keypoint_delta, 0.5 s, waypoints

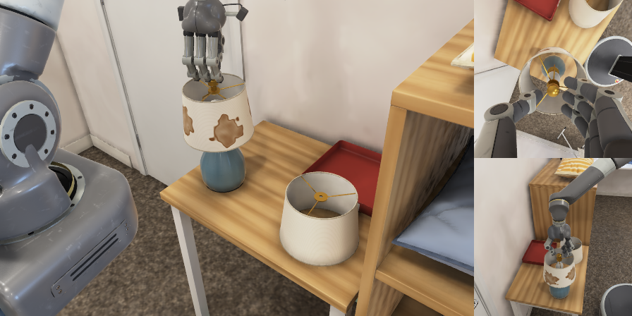R -96 424 962, 0 100 0, -30 1 -95, 37, tips 0 -32 176, 30 28 178, 0 28 178, -30 28 178. Camera 786, -4 59 80, 100 7 0

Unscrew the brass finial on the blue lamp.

R500524499492500475508500527t500509500i500492500m500492500r500492500
